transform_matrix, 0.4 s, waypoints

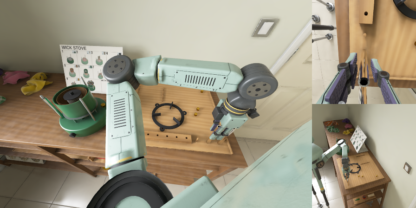R 315 -360 105, 0 0 -100, 85 -52 0, 28. Base. Head -28 46. Camera 227 -38 507, 61 -33 -72, -47 -88 0
matrix: 0.521 0.854 -0.002 0.315 0.854 -0.521 0.002 -0.360 0.001 -0.003 -1.000 0.105; gripper: 0.028
base: 0.000 0.000 0.000
head: -0.488 0.804

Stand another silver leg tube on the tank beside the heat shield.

matrix: 0.520 0.854 -0.002 0.315 0.854 -0.520 0.000 -0.360 -0.001 -0.002 -1.000 0.099; gripper: 0.007
